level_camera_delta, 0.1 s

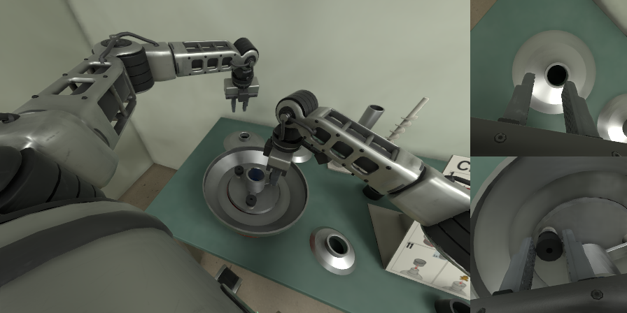R 116 359 279, -1 100 0, -43 0 -90, 31. L 15 302 573, -5 94 34, 99 -1 17, 32. Base. Head 35 45. Camera 493, 0 71 71, 100 0 0

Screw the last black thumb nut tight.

R500500501500446500500 L500500500 B500500500
